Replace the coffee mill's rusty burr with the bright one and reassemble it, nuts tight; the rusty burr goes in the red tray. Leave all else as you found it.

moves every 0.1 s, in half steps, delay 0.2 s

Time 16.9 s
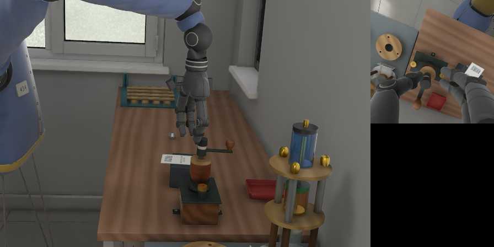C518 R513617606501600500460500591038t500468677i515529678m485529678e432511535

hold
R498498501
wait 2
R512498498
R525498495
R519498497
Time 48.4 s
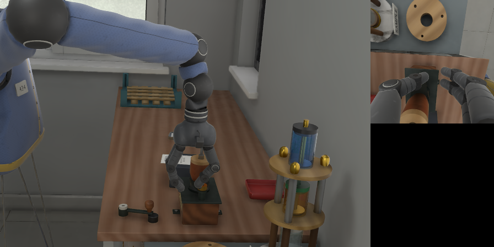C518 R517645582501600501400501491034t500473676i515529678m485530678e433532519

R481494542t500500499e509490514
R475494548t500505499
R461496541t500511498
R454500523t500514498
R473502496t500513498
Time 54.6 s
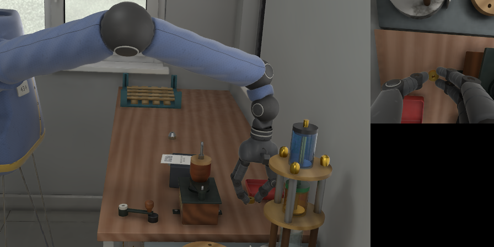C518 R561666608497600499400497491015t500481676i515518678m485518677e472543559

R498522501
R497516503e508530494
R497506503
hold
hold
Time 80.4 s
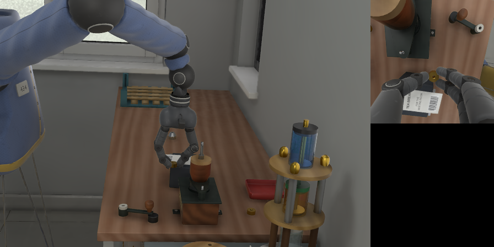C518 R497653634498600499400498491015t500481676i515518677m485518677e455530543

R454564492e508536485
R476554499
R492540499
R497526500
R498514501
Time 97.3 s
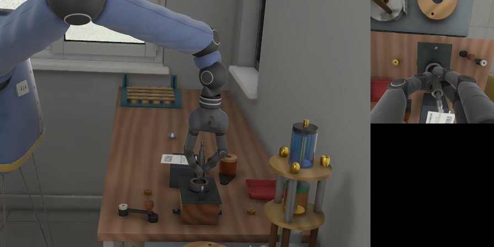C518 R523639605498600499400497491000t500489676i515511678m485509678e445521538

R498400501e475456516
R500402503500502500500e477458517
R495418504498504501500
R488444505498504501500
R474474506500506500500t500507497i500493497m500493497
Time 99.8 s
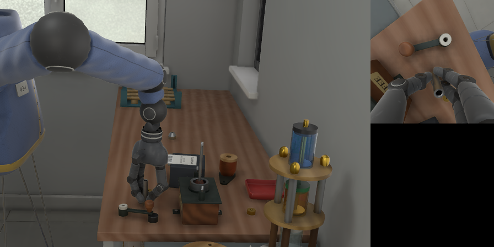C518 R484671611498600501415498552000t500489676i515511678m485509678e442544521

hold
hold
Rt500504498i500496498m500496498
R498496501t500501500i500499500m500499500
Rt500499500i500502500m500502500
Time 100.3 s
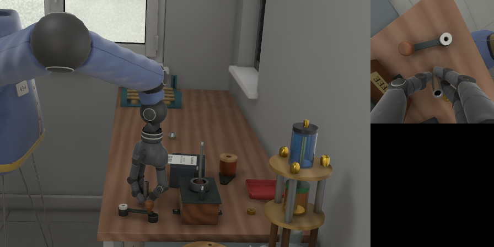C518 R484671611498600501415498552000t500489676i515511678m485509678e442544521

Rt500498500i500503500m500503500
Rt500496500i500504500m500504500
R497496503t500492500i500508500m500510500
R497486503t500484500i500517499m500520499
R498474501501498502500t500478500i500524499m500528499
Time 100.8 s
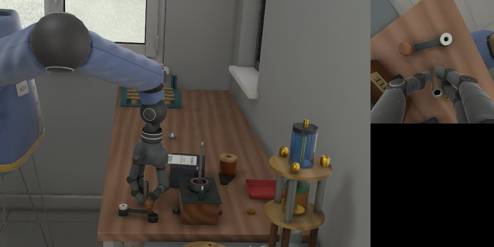C518 R484671611498600501415498552008t500484677i515516678m485514678e442544520

R498450501503494500500t500478500i500522500m500523500
R498426501503492500500i500513500m500514500e467472486
R500410500506490500500m500505500e459464485
R505406496506486500500e455468481
R516424479508484501500e452484475
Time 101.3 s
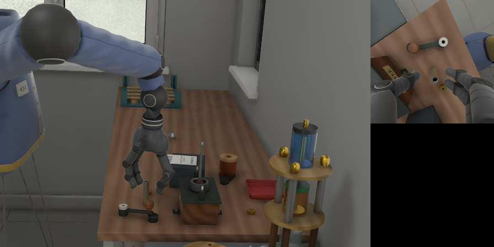C518 R484655610498600504412497547060t500458677i515541678m485541678e434537518

R529450457508482501500e454504468
R545474436510478499500e459524461
R557490428513474500500e467530465
R568498445513472497500e487522482
R576498472512472495500
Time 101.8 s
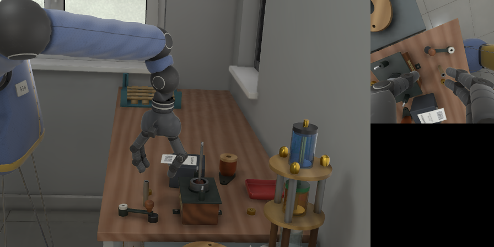C518 R494643597496599514404493527061t500458677i515541678m485541678e423538509

R581496512512472495500
R582498541513474494500
R574500550512478492500e552500537
R557506543510480494500
R533524530509484495500
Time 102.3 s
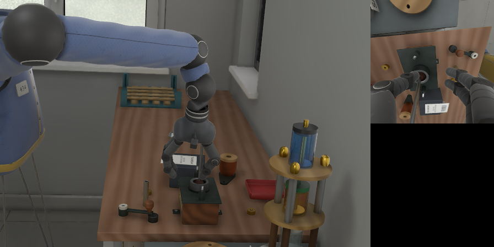C518 R516643600495597525400494501061t500458677i515541678m485541678e433539516

R514540517508486494500
R502538506
R500526503503498497500
R498512504
hold
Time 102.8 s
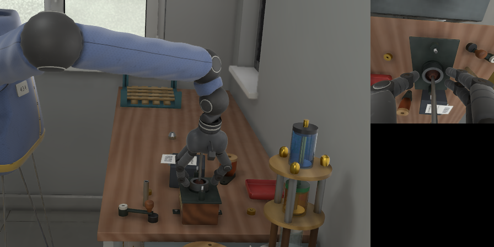C518 R522652604495595530401497490061t500458677i515541678m485541678e438544517

hold
hold
Rt500504500i500496500m500496500
Rt500512500i500488500m500488500
Rt500512500
Rt500512500i500488500m500488500
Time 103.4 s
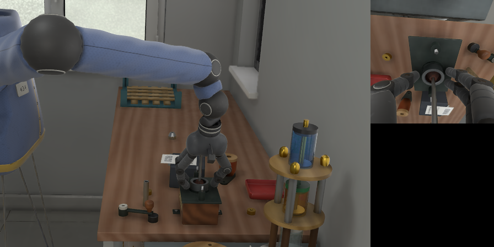C518 R522653604495595530401498490053t500462677i515537678m485538678e438545517

Rt500503498i500498499m500498499
Rt500513495i500491497m500492497
Rt500522492i500485495m500485495
Rt500524492i500483495m500483495
Rt500524492i500481495m500481495
hold
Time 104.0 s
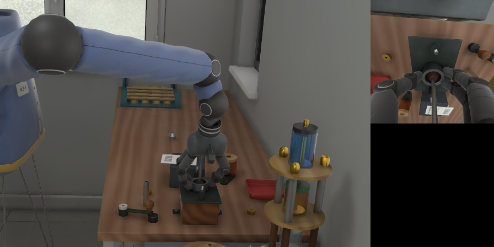C518 R522653604495595530401498490042t500468676i515533678m485533678e438545517

hold
R498486501
R498474501
R498454501e494478505
R498434501
R498414504
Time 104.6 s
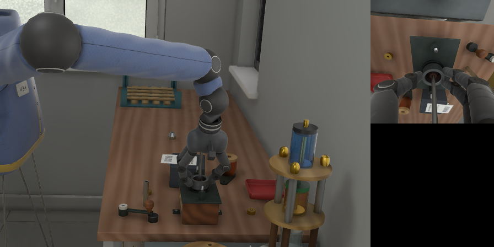C518 R522648604495595530400498490042t500468676i515533678m485532678e437542517

R497402503
R498396501e487454516
R500396503e488450520
R498404504
R495416507
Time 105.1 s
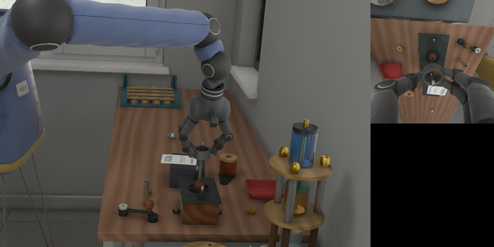C518 R522622604495595530400498490042t500468676i515533678m485532678e432530520

R485444513
R474476519
R461512528
R450536537e496522483
R441552542e496528480
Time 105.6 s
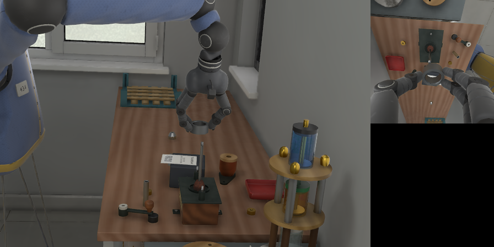C518 R516612608495595530400498490042t500468676i515533678m485532678e429526520

R435558547e498532479
R434562548e499534480
R435562547
R434560546
R434560546
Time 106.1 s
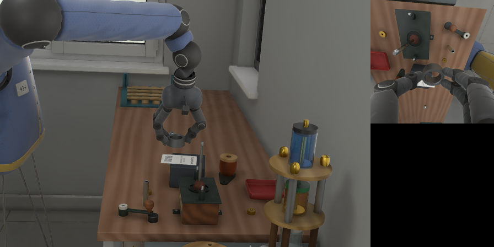C518 R499629620495595529400498490042t500468676i515533678m485532678e428534515

R435562547e512528495
R435562547
R435560547
R434560546
R434560546e526526509
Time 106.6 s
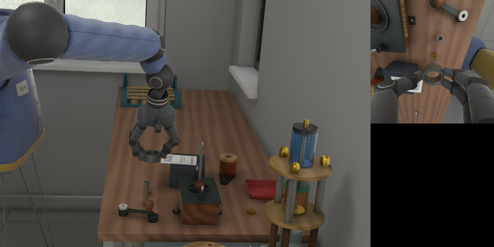C518 R482647633495595529400498490042t500468676i515533678m485532678e433541515

R435560544e530524517
R444560539e531530515
R455558530
R475548516
R490536506
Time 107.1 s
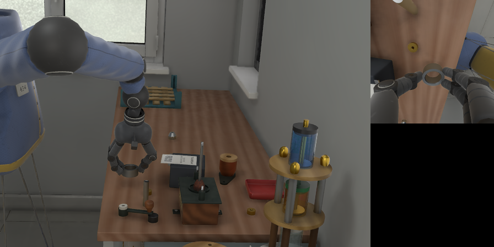C518 R466665644495595530400498490042t500468676i515533678m485532678e442547520

R497522503
R498514501
R498506501
hold
hold
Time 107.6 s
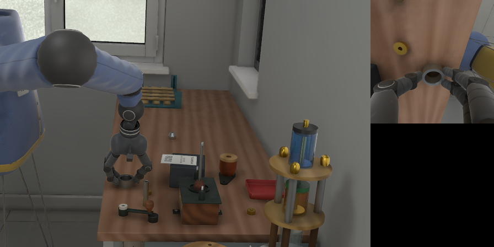C518 R465672644495595530400498490042t500468676i515533678m485532678e445552520

Rt500518495i500485496m500486496
R500494503t500506499i500495499m500495499
Rt500499500i500501500m500501500
Rt500498500i500502500m500502500
Rt500497500i500503500m500503500
R498496501t500497500i500504500m500504500
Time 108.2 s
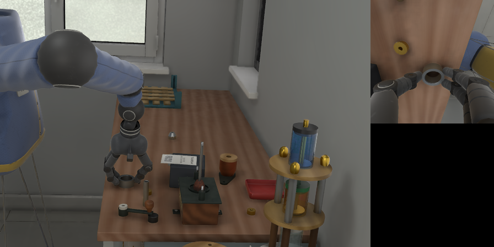C518 R465671644495595530400498490046t500465677i515534678m485534678e445552520

R498488501t500493500i500507500m500506500
R498476501i500505500e489482499
R497452503e480466498
R497428503e472464495
R498418501
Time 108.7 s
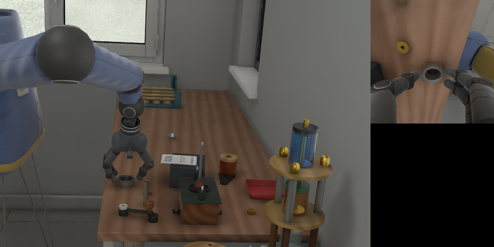C518 R465666644495595530400498490059t500458677i515540678m485540678e443547520

R498420501498500501500
R500440503
R500462503
R498482501
hold
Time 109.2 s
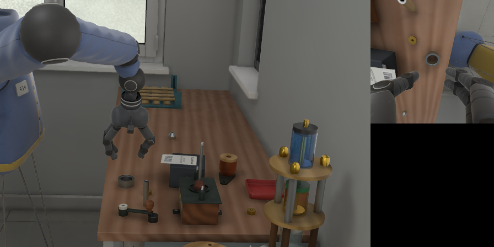C518 R465648644495595530400498490060t500458677i515541678m485540678e437539519

hold
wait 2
R498498504
R498500504
hold
hold
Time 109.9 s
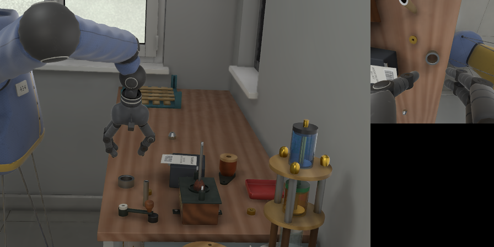C518 R465648644495595530400497490060t500458677i515541678m485540678e437539519

hold
Rt500497501i500503501m500503501
Rt500485504i500515503m500515503
Rt500472505i500532504m500532504
Rt500461501i500537501m500538501
Rt500466497i500535497m500535497
Ri500522496m500522496
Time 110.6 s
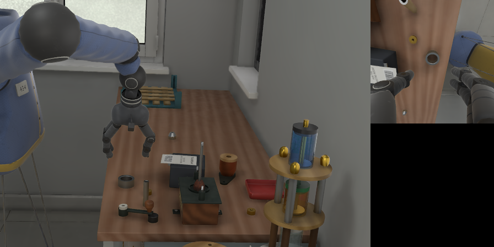C518 R465648644495595530400497490115t500431682i515569682m485569682e437539519

Rt500488496
Rt500494498
Rt500497499
R503496497t500508500i500492500m500492500
R512494492t500513500i500488500m500488500e489502491
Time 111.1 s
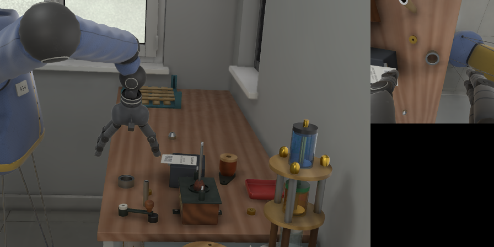C518 R465648644495595529401497490152t500408677i515590679m485590678e437539519

R529492481501500502500i500490499e484504487
R549488469t500509499i500491499m500490499e482510481
R566484457501500502500t500507499i500490499m500490499e482510481
R575484449501500502500t500507500i500489500m500490500e484510485
R581482447501500502500t500506500i500488500m500489500e490510488
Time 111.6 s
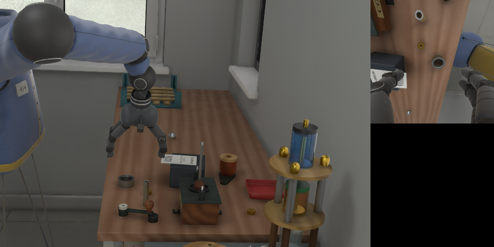C518 R476646637493595531401496490127t500424677i515574678m485573678e433540516

R583482446501500502500t500507500i500488500m500488500e495506494
R583482446501500502500t500507500i500488500m500489500e500496503
R583482446500500503500t500508500i500488500m500488500e506494508
R585480446t500508500i500488500m500488500
R584482445500500500500t500509500i500488496m500488498
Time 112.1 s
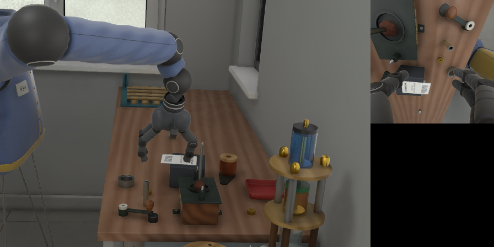C518 R499641622490594533401493489100t500434677i515556678m485557678e433540515

R578494450501500502500t500509500i500488491m500488492
R568512456t500509500i500487485m500488486e527502519
R551534467500500500500t500509500i500488486m500488484e527510516
R529556481501500502500t500511494i500489490m500489489
R511558491t500512490i500491496m500490495
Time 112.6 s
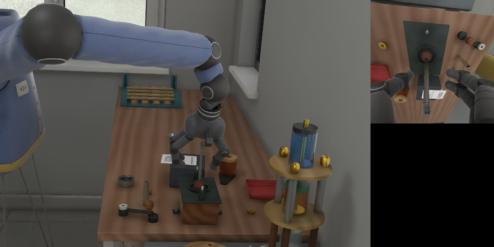C518 R520643608487593534401491489066t500447677i515535664m485536665e438540519

R502542499t500512486i500497499m500497499
R498520504499500498500t500512487i500497500m500496500
Rt500510491
Rt500508496
R498496501t500502502
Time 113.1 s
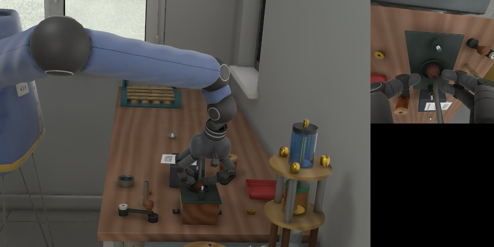C518 R522654607486593535401490489038t500467660i515528660m485528660e442545520

Rt500500502i500494498m500494498
Rt500502500i500499500m500500499
Rt500503498m500501500
hold
hold
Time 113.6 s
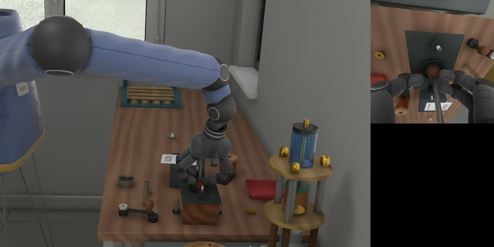C518 R522653607487593535401490489032t500471659i515525660m485525659e441545520

Ri500501500
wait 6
R498498501500496500500
R498502501500492500500e511512504
R498504501500488500500e515518506
R500506500500486500500
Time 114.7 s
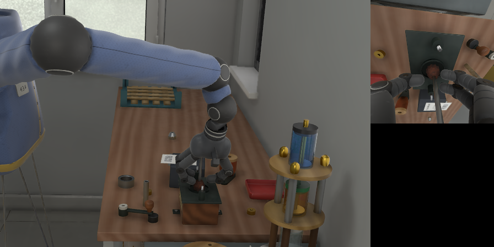C518 R522654607485593534402490486032t500472659i515526660m485527660e442546520

R498512501500490500500e515514508
R498514504e510516502
R497508503e506512500
Re504504502
hold
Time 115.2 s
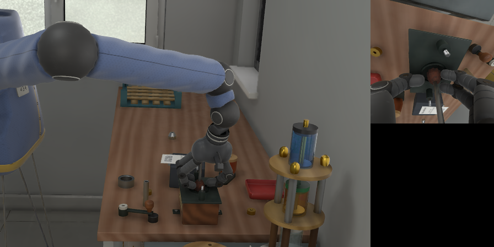C518 R522657607483593533403490479032t500472658i515527660m485527660e445548521

hold
Rt500503501m500496500
Rt500504501m500495500
Rt500504501
Rt500503501m500495500
Rm500495500
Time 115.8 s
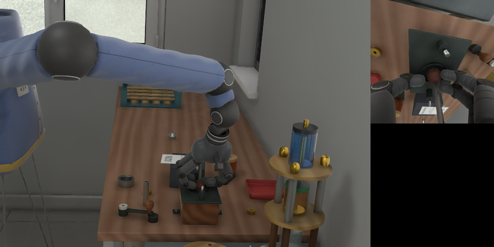C518 R522657607483593533403490479027t500475658i515527660m485523660e445548521

Rt500502500m500495500
Rt500497500m500495500
Rm500495500
Rt500498500m500501500
Rt500502500i500498500m500499499
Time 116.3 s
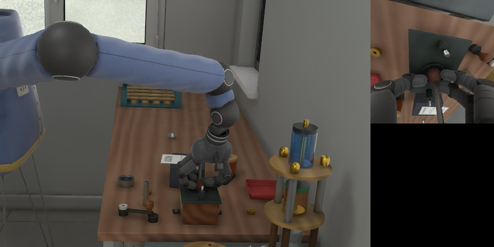C518 R521657607483593533403490479022t500476657i515526659m485516660e445548521

Rt500503500m500499499
hold
Ri500498500m500498499
Rt500502499i500497500m500497499
Rt500503499
R498498501500502500500m500497499
R498496501499516498500t500504499i500496499m500497499
R498492501499530498500t500505498m500496498
R500492500502536499500i500495498
R500494500500538500500t500506497i500494498m500496499
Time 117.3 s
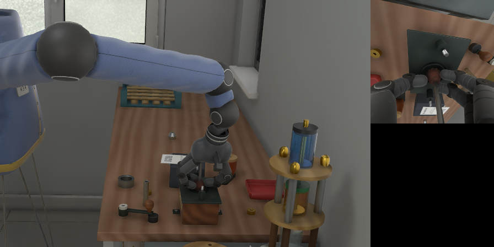C518 R522657607486593534401490487019t500478658i515525660m485515660e442550518

R498496501500538500500t500506497i500493498
R498494501500534500500t500507496i500492497
R498494501500506500500t500508496i500491497m500497499
R498496504500476500500m500497499
R498494504500464500500t500509495i500490496m500497499e525480526
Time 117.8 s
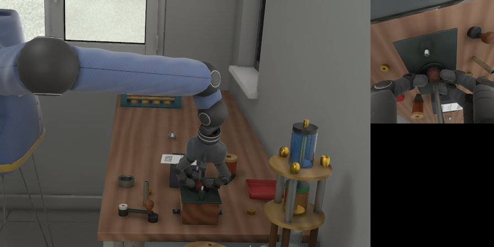C518 R522656606497593537402490518017t500479659i515525660m485512659e437555512

R497494503500462500500t500509495i500489495m500497499
R497494503500462500500t500510495i500488495
R497496503500462500500t500511494i500487494m500498499
R497494503500462500500i500486494
R496494501500462500500t500512493m500497499
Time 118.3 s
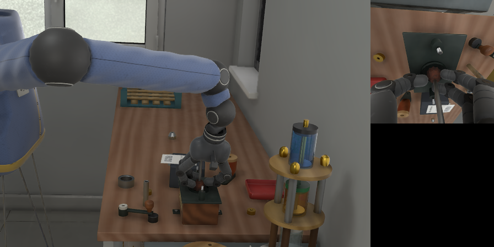C518 R522656607485593534402490485015t500480659i515526661m485510658e444549520

R496494501498462501500i500485493e533470545
R496494501498462501500t500513493i500484493m500497500
R497494503500462500500t500514492i500484492
R497494500499468498500t500515491i500483492
R497492500497496500500i500482491
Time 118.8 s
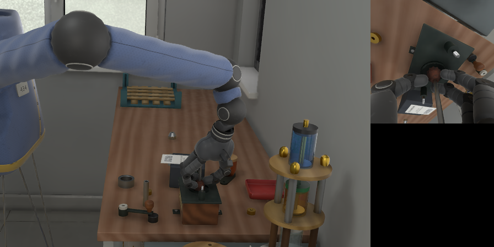C518 R521656607474593526414490450014t500480659i515526661m485508658e452542531

R499492498498524501500
R499492498500536500500t500516489i500481490
R499492498500540500500
R499492498500540500500t500518489i500479490m500497500e472524461
R498492501500540500500
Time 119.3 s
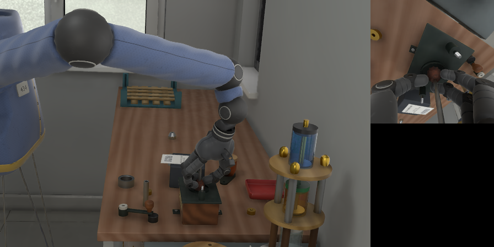C518 R521655607476593528410490458013t500481659i515526661m485507658e449545526

R498492501499540498500t500519488i500478489
R497492500499540498500
R497492500500540500500t500519487i500476487
R497492500500540500500
R496492501500540500500t500520486i500476486m500498499e471522469
